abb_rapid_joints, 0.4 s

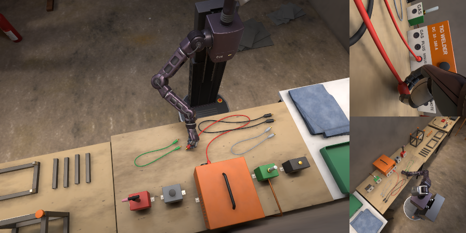R joints 20 53 -47 102 0 -46 25, 518 -291 882, 36 -47 -80, 87 48 12, 16, tips 12 26 104, 20 55 106, 4 54 105, -8 34 51, -18 34 46. Torso joints 762. Base. Camera 907 -430 2123, -43 6 -90, 20 98 -3
MoveAbsJ [20.5,53.4,-47.5,101.8,-0.4,-45.9,24.6], vmax, fine, tool0;
g_MoveTo 16.1;
Set_thumb [12.0,26.0,104.5];
Set_index [19.6,55.1,105.7];
Set_middle [4.4,54.2,104.6];
Set_ring [-8.3,33.7,50.8];
Set_little [-17.6,33.6,45.9];
Set_torso [762.2];
Set_base [0.0,0.0,0.0];

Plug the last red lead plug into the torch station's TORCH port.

MoveAbsJ [33.3,65.7,-52.9,111.8,20.4,-54.4,2.0], vmax, fine, tool0;
g_MoveTo 1.6;
Set_thumb [14.9,48.6,95.4];
Set_index [17.9,41.8,101.5];
Set_middle [4.3,45.2,100.5];
Set_ring [-8.3,33.7,49.1];
Set_little [-17.5,33.6,44.3];
Set_base [0.1,0.1,0.0];
